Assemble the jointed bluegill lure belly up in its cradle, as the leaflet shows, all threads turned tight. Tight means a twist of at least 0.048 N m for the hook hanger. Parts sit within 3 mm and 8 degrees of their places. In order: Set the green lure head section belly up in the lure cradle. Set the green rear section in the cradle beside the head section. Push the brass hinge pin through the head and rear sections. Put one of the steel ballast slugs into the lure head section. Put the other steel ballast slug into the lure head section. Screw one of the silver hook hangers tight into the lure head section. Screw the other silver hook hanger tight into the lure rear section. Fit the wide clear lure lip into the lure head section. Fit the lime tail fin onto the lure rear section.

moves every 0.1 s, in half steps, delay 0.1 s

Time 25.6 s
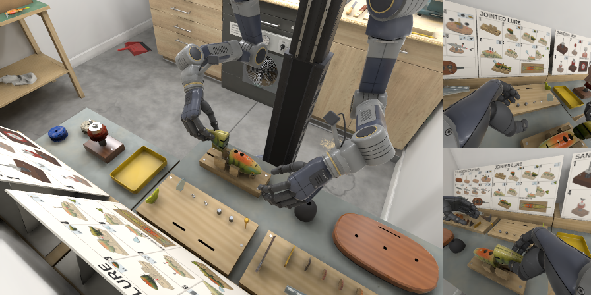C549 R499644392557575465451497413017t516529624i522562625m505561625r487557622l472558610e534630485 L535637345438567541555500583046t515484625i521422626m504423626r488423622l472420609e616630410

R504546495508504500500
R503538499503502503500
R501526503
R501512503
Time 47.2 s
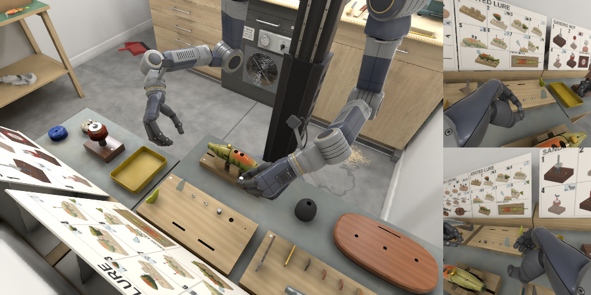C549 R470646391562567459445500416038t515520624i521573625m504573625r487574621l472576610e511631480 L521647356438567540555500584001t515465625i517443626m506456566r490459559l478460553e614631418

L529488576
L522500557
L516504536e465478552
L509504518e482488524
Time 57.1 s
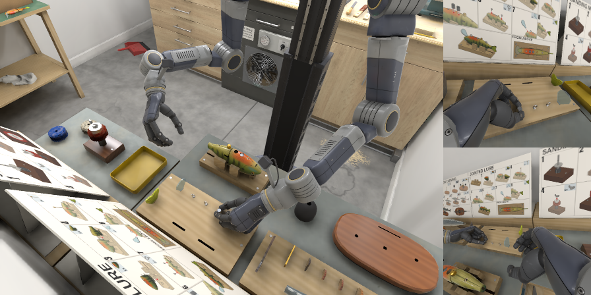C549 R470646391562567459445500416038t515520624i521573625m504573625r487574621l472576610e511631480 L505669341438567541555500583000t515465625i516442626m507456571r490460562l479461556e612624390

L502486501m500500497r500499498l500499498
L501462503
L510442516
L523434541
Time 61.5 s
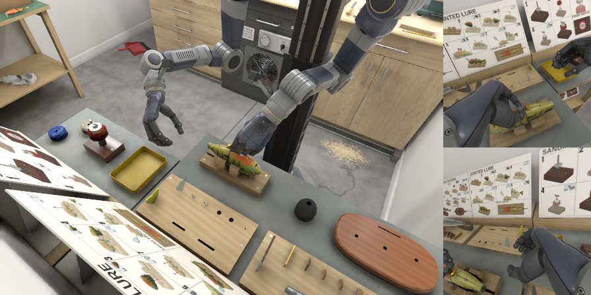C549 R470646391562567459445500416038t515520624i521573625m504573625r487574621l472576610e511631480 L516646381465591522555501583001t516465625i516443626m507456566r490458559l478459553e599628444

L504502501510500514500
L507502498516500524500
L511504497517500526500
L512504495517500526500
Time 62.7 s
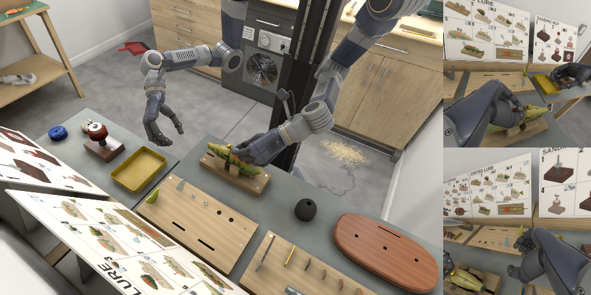C549 R470646391562567459445500416038t515520624i521573625m504573625r487574621l472576610e511631480 L518649380438567541555500583001t516465625i516443626m507456566r490458559l478459553e599626449

hold
hold
Lt500496499i500505499
Lt500499500i500501500
L502498501t500501500i500499500
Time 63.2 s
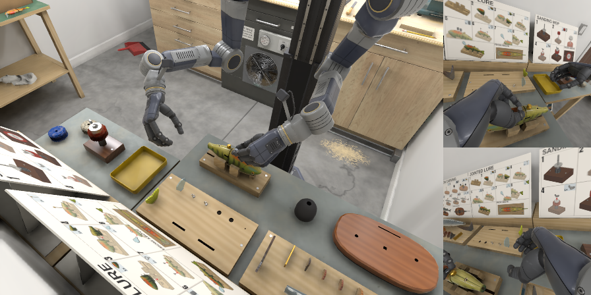C549 R470646391562567459445500416038t515520624i521573625m504573625r487574621l472576610e511631480 L518649380438567541555500583001t516465625i516442626m507456566r490458559l478459553e599626449

L502492501t500503500i500497500
L505472497t500504500i500496500
L505456491499500497500t500507499i499492499m500500502r500501501l500501501
L494464479493500489500t500508500i499490499m500501503r500501504l500500502
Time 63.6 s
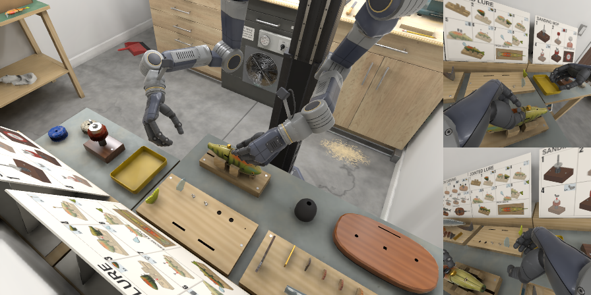C549 R470646391562567459445500416038t515520624i521573625m504573625r487574621l472576610e511631480 L518647379438567541555500583005t516468625i516440626m507456566r490458559l478459553e599626448

L480482469489500482500i499492499m500502504r500501505l500500503
L475494465488500479500i500496500m500501504l500500503
L477498466486500479500i500499500r500501503e577508333
L472504462484500476500m500500502r500500502l500500502e555484316
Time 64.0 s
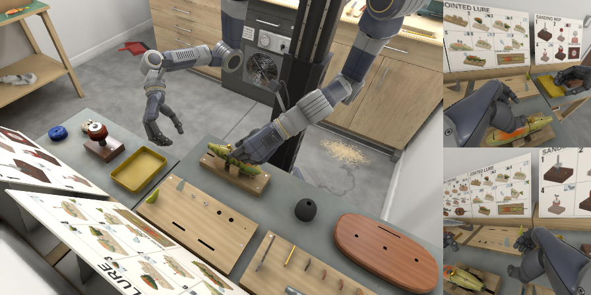C549 R470646391562567459445500416038t515520624i521573625m504573625r487574621l472576610e511631480 L514642373447577536556500583016t516475625i515430625m507458570r490459563l478459556e609631428

L463506457481500473500m500500502r500500502e513466324
L457512451478500470500l501501502
L451530447475498465500m500499502
L448548446471498460500
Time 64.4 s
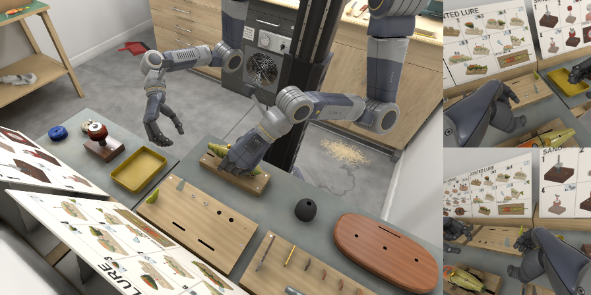C549 R470646391562567459445500416038t515520624i521573625m504573625r487574621l472576610e511631480 L507645363465590524556499583017t516476625i515430625m507458573r490460566l478460558e613625391

L450556451473500460500l500501501
L459556458475500465500
L474544469480500475500
L487528481488500484500e460478486
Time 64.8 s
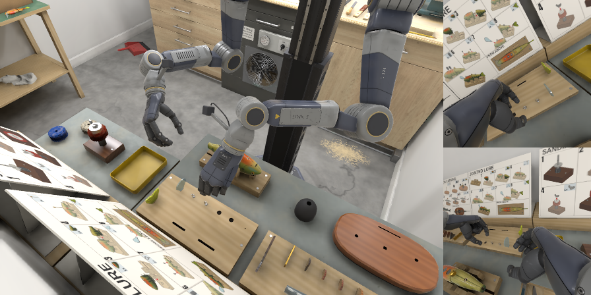C549 R470646391562567459445500416038t515520624i521573625m504573625r487574621l472576610e511631480 L497657351492600505556500583017t516476625i515430625m507457574r490460566l479461560e595615375

L498514493494500492500e480486490
L503506499
hold
L504500501
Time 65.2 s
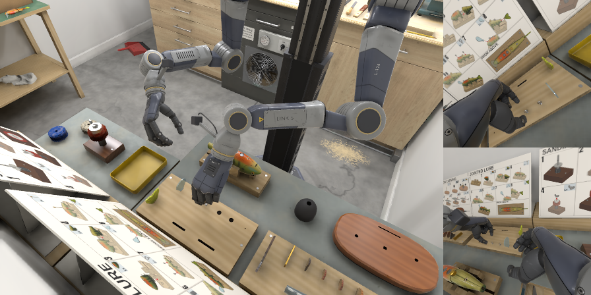C549 R470646391562567459445500416038t515520624i521573625m504573625r487574621l472576610e512631480 L495661348500600500556500583017t516476625i515430625m507457574r490460566l479461560e590612373

hold
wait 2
L503520499t500493500i500505500
L503540497502498501500
L503540499i500505500
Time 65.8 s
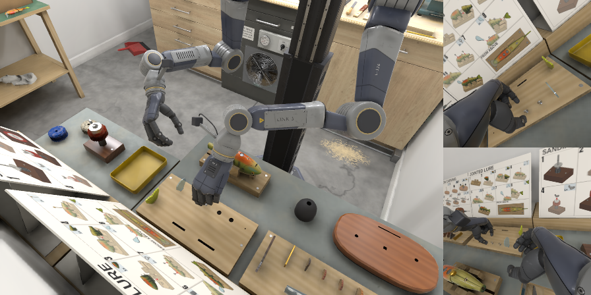C549 R470646391562567459445500416038t515520624i521573625m504573625r487574621l472576610e511631480 L495662348500600500556500583016t516475625i515431626m507457574r490460566l479461560e590612374

L502524501t499494500i500506500
L501510503t499495500i500505500
L501502503t499494500i500506500
Lt500494500i501506500
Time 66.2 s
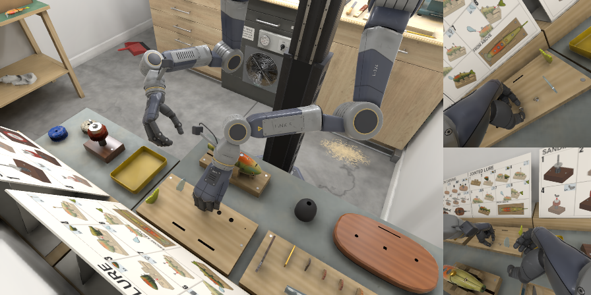C549 R470646391562567459445500416038t515520624i521573625m504573625r487574621l472576610e511631480 L495669348500600500555500584003t515466625i515439626m507457574r490460566l479461560e589613375

Lt500494500i501506500
Lt500494500i501506500
Lt500495499i501506499
Lt500495499i500504499
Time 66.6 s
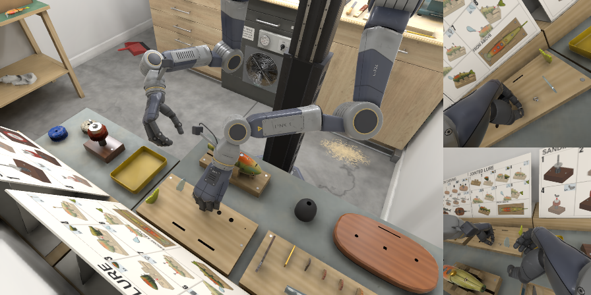C549 R470646391562567459445500416038t515520624i521573625m504573625r487574621l472576610e511631480 L495669348500600500555500584000t515460625i516445626m507457574r490460566l479461560e589613375

Lt501491497i501507497m500500498r500500498l500499498
Lm500500497r500500497l501500497
Li501507497
L502494501i501507498m500500497r500500497l501499497
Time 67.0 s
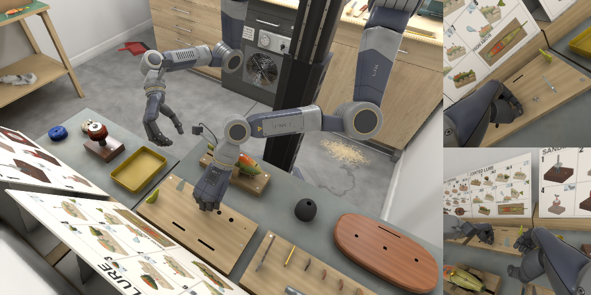C549 R470646391562567459445500416038t515520624i521573625m504573625r487574621l472576610e511631480 L495669348500600500555500584000t515457625i516447625m507457572r490460564l479461558e589613375

L502474501m500500497r500500497l500500498
L505452504m500500497l500500498
L524436518500498500500m500500497r500500497l500500498
L546432535498496499500e532506499
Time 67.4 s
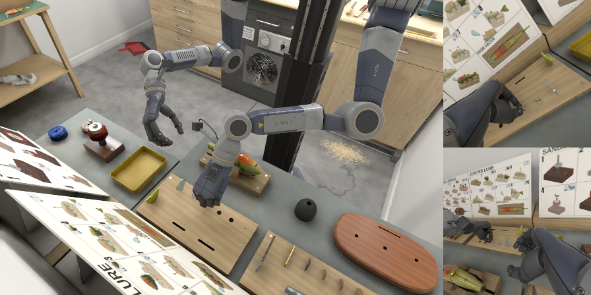C549 R470646391562567459445500416038t515520624i521573625m504573625r487574621l472576610e511631480 L496662349500600500555500584000t515457624i516446626m507457568r491460561l479461555e591613375

L564438549498492499500m500500497l500499498e543516509
L576444559500490500500m500499498r499499498e546524521
L579448564501490498500e544526526
L579452564501492498500e539524531
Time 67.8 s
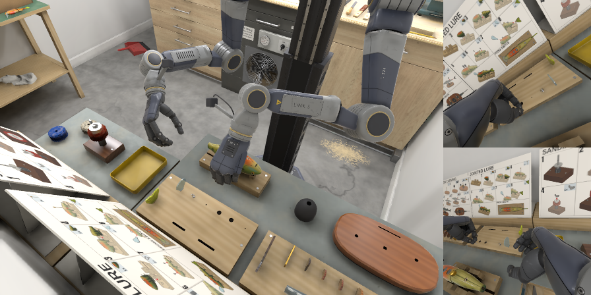C549 R470646391562567459445500416038t515520624i521573625m504573625r487574621l472576610e512631480 L510648359499600499549501587000t515457624i516447626m507456565r490459558l479460553e602618379

L568470563501492498500e533524535
L557490560501492498500e528524538
L540500546501494498500
L526504531501496498500
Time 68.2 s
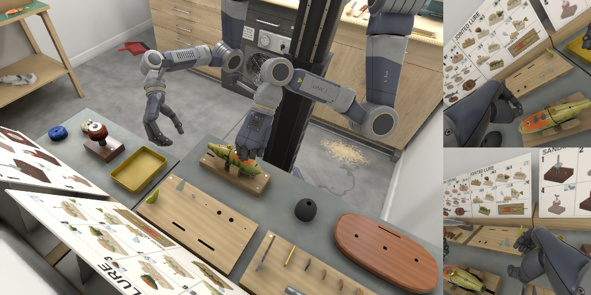C549 R470646391562567459445500416038t515520624i521573625m504573625r487574621l472576610e511631480 L523643371499600499545501589000t515457624i516447626m507456565r490459558l478460553e607622385

L512504516
hold
hold
hold
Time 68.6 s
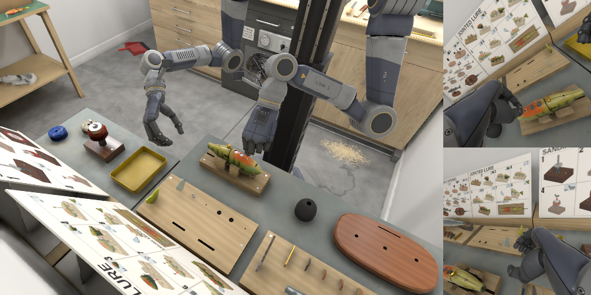C549 R470646391562567459445500416038t515520624i521573625m504573625r487574621l472576610e511631480 L526644375500600499543500590000t515457624i516447626m507456565r490459558l478460553e609624388

hold
hold
hold
L502506501
L502512501
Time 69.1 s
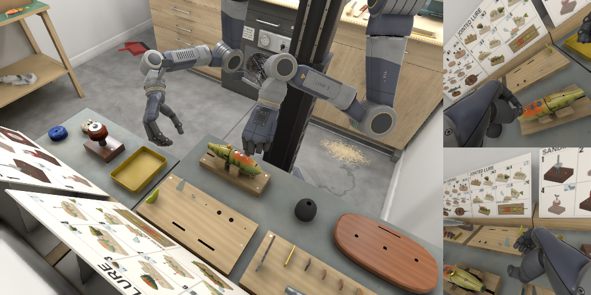C549 R470646391562567459445500416038t515520624i521573625m504573625r487574621l472576610e511631480 L526644375500600500543500590000t515457624i516447626m507456565r490459558l478460553e609624388

L502510501
L502508501
L502508501
L502506501
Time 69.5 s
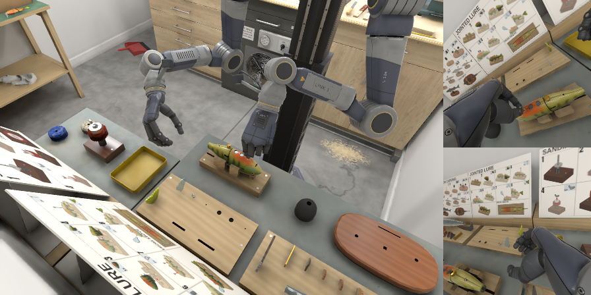C549 R470646391562567459445500416038t515520624i521573625m504573625r487574621l472576610e511631480 L526646374500600500543500590000t515457624i516447626m507456565r490459558l478460553e610624390

hold
hold
L501500503
hold
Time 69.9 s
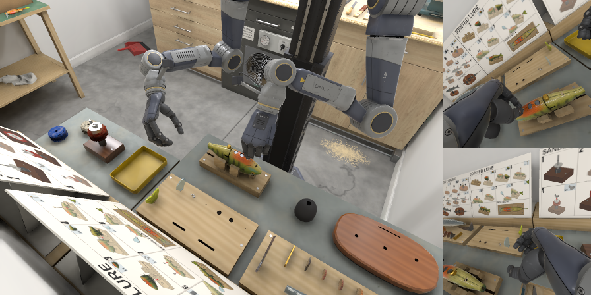C549 R470646391562567459445500416038t515520624i521573625m504573625r487574621l472576610e511631480 L526647374500600500543500590000t515457624i516447626m507456565r490459558l478460553e610625390

hold
hold
L502500501
L502502501
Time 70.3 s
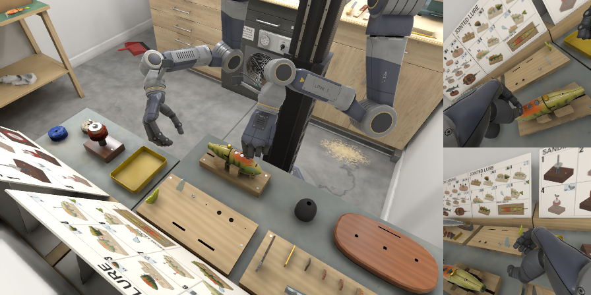C549 R470646391562567459445500416038t515520624i521573625m504573625r487574621l472576610e511631480 L526647374500600500543500590000t515457624i516447626m507456565r490459558l478460553e610625390

hold
L502502501500504500500
L501500503500524500500t501495498i501505498r500499500l500499500
L501500503499548502500m500500501r500499501e545490489
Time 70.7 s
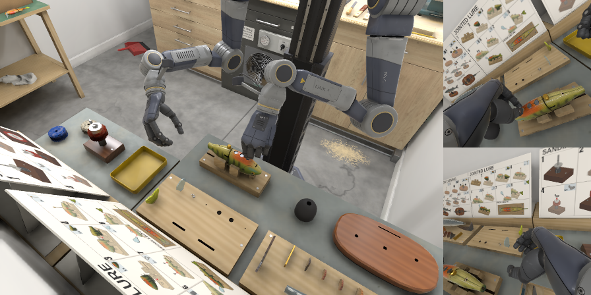C549 R470646391562567459445500416038t515520624i521573625m504573625r487574621l472576610e511631480 L526647374500600500546500589000t515457624i516447626m507456565r490459558l478460553e611625390

L502500501497576503500t501496499i501504499l500500501
L503500503496598505500m500500502r500500502e585450443
L503500503498600506500l501501502
L503502503501594504500
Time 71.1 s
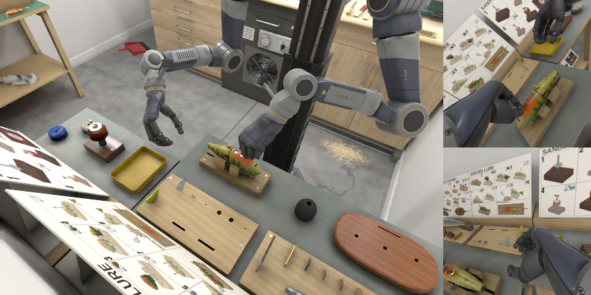C549 R470646391562567459445500416038t515520624i521573625m504573625r487574621l472576610e511631480 L526647374498600498589503546000t515458625i517446626m507456567r490458559l478459553e624619384

L501502503501590504500t500495498i500505498
L499500502501588504500t500494498i501506498
L500500500501584504500t500493497i501507497m500500499r500500499l500500499
L500500500501584503500i501507497m500500498r500500498l500499498
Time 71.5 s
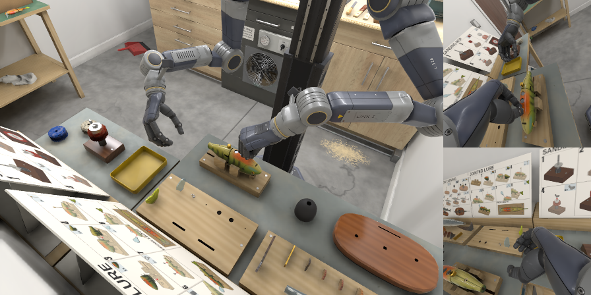C549 R470646391562567459445500416038t515520624i521573625m504573625r487574621l472576610e511631480 L526648375495600500598505481000t515458624i516447626m507456567r490458560l479460555e632600366

L498500499502588501500r500499498
L497500501502594501500r500499498
L496498505500602500500m500500499
L498498506498608499500e383472472
